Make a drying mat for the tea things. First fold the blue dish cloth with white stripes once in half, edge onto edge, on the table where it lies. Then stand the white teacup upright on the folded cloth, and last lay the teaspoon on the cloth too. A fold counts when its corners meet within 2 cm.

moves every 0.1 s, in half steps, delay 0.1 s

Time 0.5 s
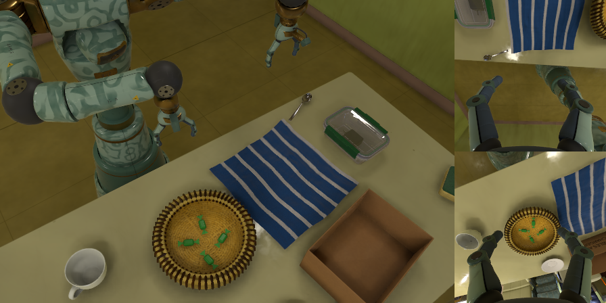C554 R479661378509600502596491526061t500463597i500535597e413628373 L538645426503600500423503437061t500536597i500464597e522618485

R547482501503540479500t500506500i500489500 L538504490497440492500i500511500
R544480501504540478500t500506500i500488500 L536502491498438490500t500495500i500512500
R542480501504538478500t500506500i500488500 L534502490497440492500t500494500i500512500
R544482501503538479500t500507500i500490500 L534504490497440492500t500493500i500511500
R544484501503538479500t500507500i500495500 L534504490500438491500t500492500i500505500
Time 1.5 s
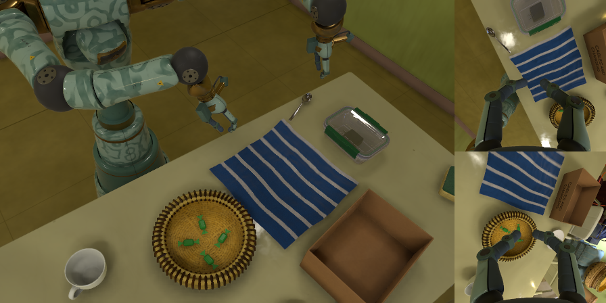C554 R507652377545589488577455455000t500490593i500498590e425627381 L561648419515598508529503404000t500510593i500501590e523611471

R546482502504538478500t500494503i500517507 L537504489499442493500t500506503i500484506
R539484501504532482500e533486532 L531502491498452495500t500505503i500486505
R526486502502524487500 L521500494498464495500
R513490502502514492500 L510500498499480497500
hold
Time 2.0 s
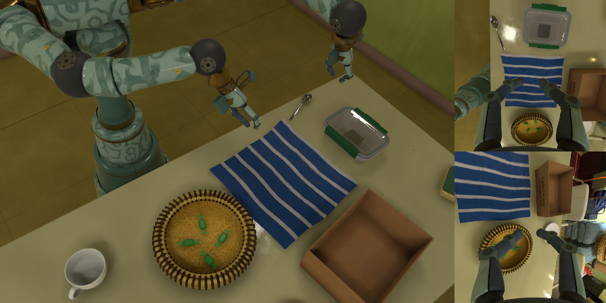C554 R517648377553582478555447435018t500485596i500514597e431624387 L569650417515598513564500423019t500515596i500486596e523610462

hold
L495496502501500498500
hold
hold
R492498503
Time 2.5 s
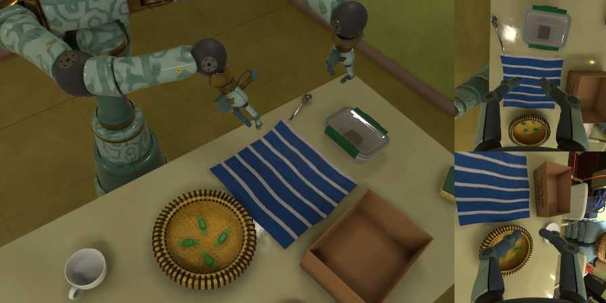C554 R517648377553582478555447435020t500484596i500515597e431624387 L569649417516598514564500423020t500516597i500485597e523610461

hold
hold
hold
L496500503
R494506504e505514504 L496506503e502518492
R495516502e506532505 L495516502e504534493
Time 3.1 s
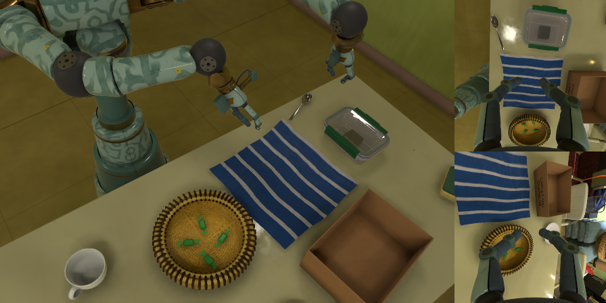C554 R516649377553582478555447435020t500484596i500515597e431626387 L569650417516598514564500423020t500516597i500485597e523611461

R497526501e508544506 L495526502e505542494
R497534501e508552506 L496534500e504546493
R495544502e507560504 L496544503e504554493
R495550502e507564504 L496550503e504560495
R495550502e507560504 L495550502e504558495
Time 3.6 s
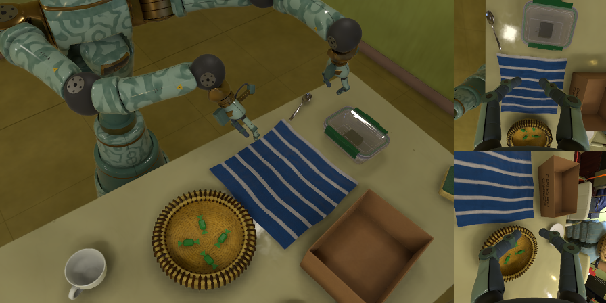C554 R516660377553582478555447435020t500484596i500515597e432641387 L569662417516598514564500423020t500516597i500485597e524625462

R496544503e505552503 L495544502e503550495
R496540503e507550504 L495540502e502548492
R495538502e507550504 L496538500e502550492
R496536500e505544503 L497536501e502546492
R497536501e505542503 L496534503e502542492
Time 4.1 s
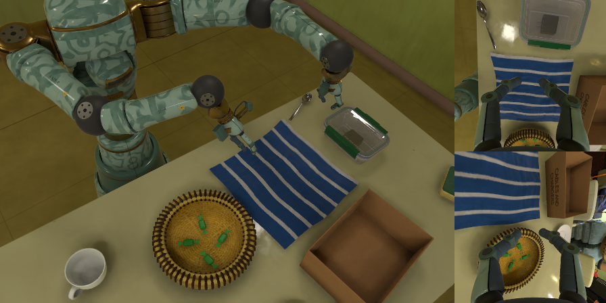C554 R516672377553582478555447435020t500484596i500515597e433656387 L569674416516598514564500423020t500516597i500485597e525639462

R496538503e506546501 L496536503e503546495
R495540502e506550501 L495540502e504550493
R496540500e505550503 L496540500e504548493
R497536501e507544504 L497536501500500500500e504542493
R496532503e506540501 L496534503e504540493
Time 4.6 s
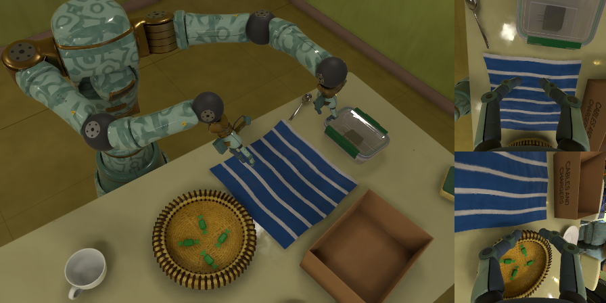C554 R516684377553582478555447435020t500484596i500515597e434669386 L569685416516598514564500423020t500516597i500485597e526652462

R495536502e506542501 L496534503e503544495
R496532500e506538501 L495530502e503540495
R497530501e506538501 L495530502e503538495
R496532503e508544502 L497534501e504544493
R496538503e508548502 L497536501e504548493
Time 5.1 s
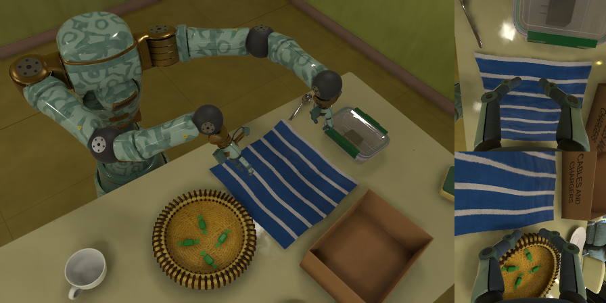C554 R516693377553582478555447435020t500484596i500515597e435681386 L569695416516598514564500423020t500516597i500485597e527663463

R496538503e508548502 L496538503e503548495
R495534502e508548502 L496536503e503548495
R495528502e510544503 L496528503e504548493
R497520501e509536504 L495518502e503540490
R497510501e508522506 L496508500e502526492
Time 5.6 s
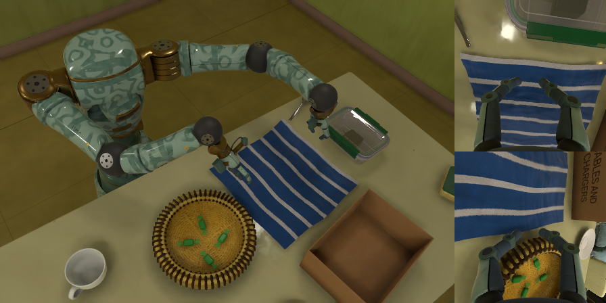C554 R516703377553582478555447435020t500484596i500515597e436694386 L569704417516598514564500423020t500516597i500485597e528676463

Re505508507
hold
hold
hold
hold
R502514496495502502500e500496500 L501514498
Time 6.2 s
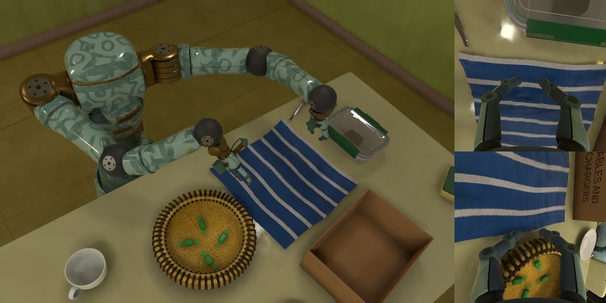C554 R516703377553582478555447435020t500484596i500515597e437695386 L569704417516598514564500423020t500516597i500485597e528677462

R507532490490506502500e501494498 L504532493498498499500
R514548485487508505500e503492504 L508550488
R518558482484508506500e512494512 L510560485
R513552486488506503500e509500513 L507554490
R506538492493504501500e506498510 L503538495
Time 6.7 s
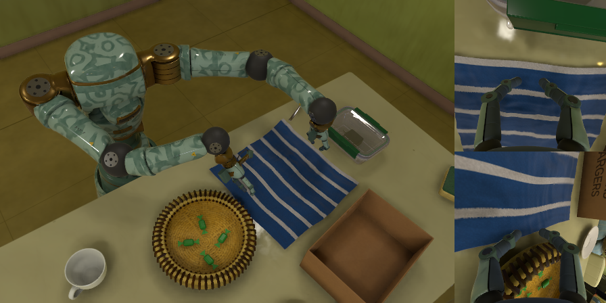C554 R520715373548581466553442438020t500484596i500515597e438694387 L571717414516598513565500424020t500516597i500485597e528681460

R500526496496502500500e505500507 L499526497
R498520499e502506505 L497520501
R497512501 L497512501
hold
L497504501
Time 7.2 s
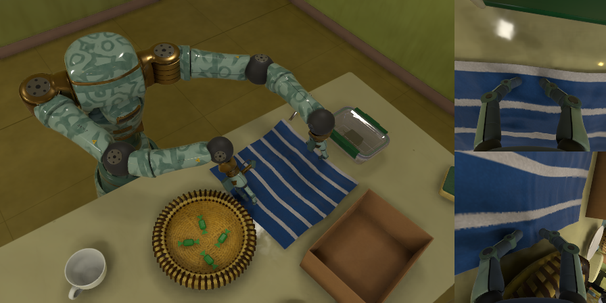C554 R521720372548580463552441439018t500486596i500515597e438695388 L572722413516598513565499424020t500516596i500485596e528682459

Rt500497501
hold
R497502501t500496502
R497506501 Li500499501
Rt500495502
Rt500492502
hold
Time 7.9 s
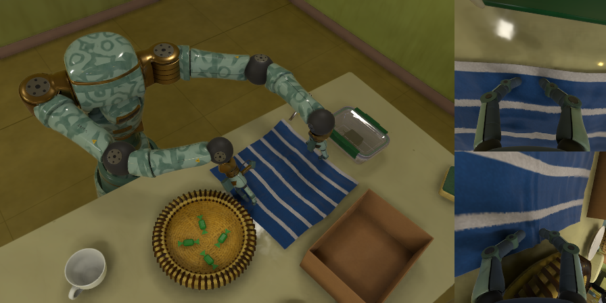C554 R521721372548580463552441439015t500489595i500515597e438695388 L572722413516598513565499424020t500515596i500485596e528682459

Rt500490503
Rt500489503
R497506501t500488503 Li500499502
R497508501t500488503
Rt500486503
Rt500485504
R498506499t500483504
Rt500482504
R496506500501500503500t500481504 L496504503i500498501
R490508506508500506500t500480504 L488504510
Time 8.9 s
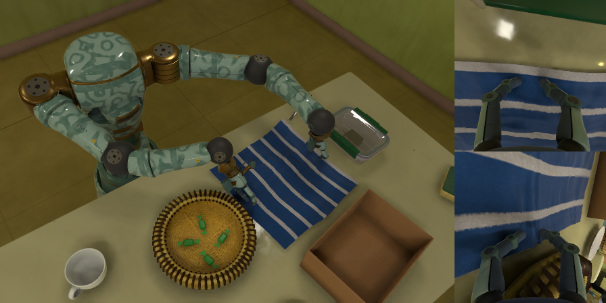C554 R521721372547580464553441439014t500490594i500515597e438695388 L572722413516598513565500424019t500516596i500486597e528682459

R484508514517500511500t500479504 L482504518
R479508521524498514500t500477504 L477504524i500496502
R477508524526498515500t500476504 L474504530i500495502
R477510524526498515500 L474504530i500494502
R477510524526498515500t500475504e501492498 L475504528i500493502
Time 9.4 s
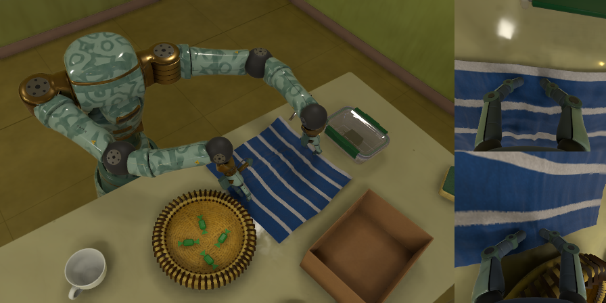C554 R516722378538591482559461429014t500490594i500515597e438695388 L566722419516598513565499424018t500517596i500488596e528682468

R477510524525498517500t500474504e501490498 L475504528t500498500i500492502
R475512523527498518500t500473504e502492501 L474504530
R476512526528498516500e502494501 L474504530i500491502
R477512524526500515500t500472504e500496500 L475504528
R478514523523500516500t500472504e503498504 L477504524
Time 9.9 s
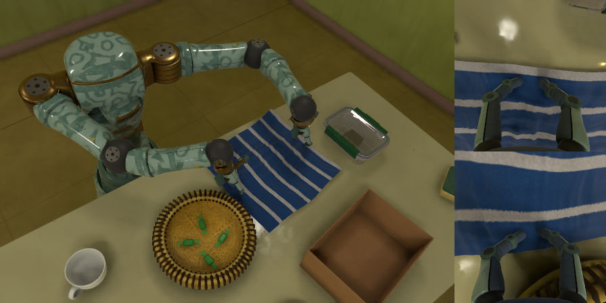C554 R511722384524597506564488424015t500489594i500515597e438691387 L561722426516598513565499424018t500515596i500486596e526682477

R480514519521498512500t500472503e502500501 L481504522i500491502
R486514515512498508500t500472503e500502500 L486504515
hold
hold
Ri500504502
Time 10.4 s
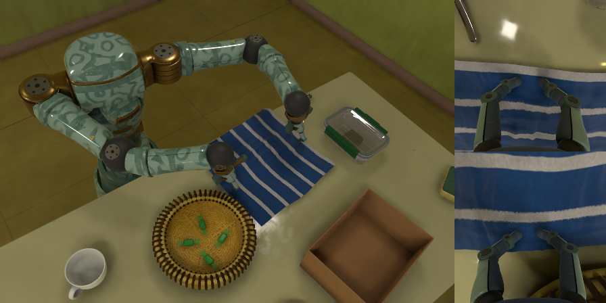C554 R509722386518597515565499424016t500485595i500512595e439690387 L558722428516598513565499424020t500515596i500485596e525682481

Ri500505502
Rt500491504i500499502 Lt500495500i500500502
Rt500500502i500498501 Li500503501
R496512505t500502502 L499504502t500495500i500504500
Rt500503501i500496501 Lt500495500i500505500
R499510502t500503501 Lt500495500
R499508502t500503501 Li500504500
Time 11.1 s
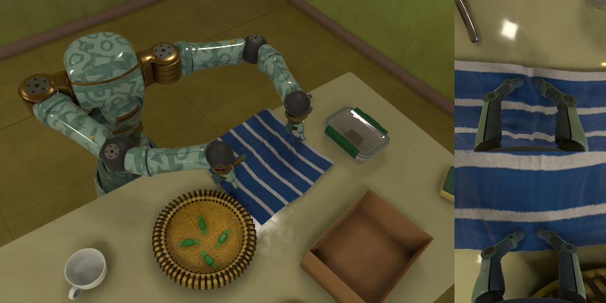C554 R508722387518597515565500424012t500488596i500511596e439690387 L558722428516598513565499424009t500509596i500489596e525682480

Rt500504501i500496501 Lt500496500i500504500
R497508501t500504500i500496500 Lt500496501
R497506501t500505500i500495500 Li500503501
Rt500505500i500495500 Lt500496501i500504501
Rt500505500i500495500 L496502503t500495500
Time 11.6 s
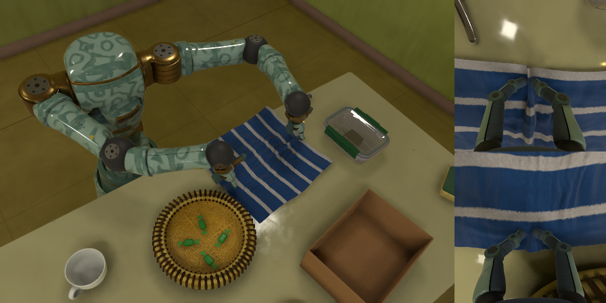C554 R508722387518597515565500424004t500491597i500506597e439690387 L558722428516598513565499424001t500504597i500492597e526682480

R499498502t500505500i500495500 L496496505t500499500i500506500
R497486501t500506500i500494500 L498486504t500499499i500507499
R496472503t500506500i500494500e501478498 L498472504i500508499
R495464502t500507499i500493499e501470498 L495462502i500509498
R495468502t500508498i500494498e504472502 L495466502t500493497i500508496
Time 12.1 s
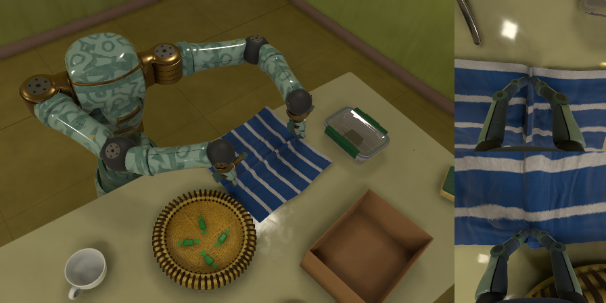C554 R509718387518597515565500424000t500494598i500504599e438686387 L558718428516598513565500424000t500506598i500495599e525681481

R495476502t500512494i500485492 L497474501t500486493i500516490
R497486501t500517490i500476485 L497486501t500480489i500523484
Rt500521487i500471480 Lt500480488i500525482
R495498502 Li500526483
hold
